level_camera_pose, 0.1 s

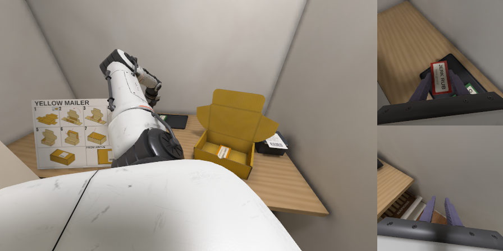R 351 312 -37, 59 78 21, 30 3 -95, 30. L -295 395 765, -44 84 32, 59 0 81, 55. Base. Head 80 33. Camera 1314, 0 54 84, 100 0 0
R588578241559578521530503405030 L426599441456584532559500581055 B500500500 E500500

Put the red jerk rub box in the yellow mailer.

L426598441456584532559500581045
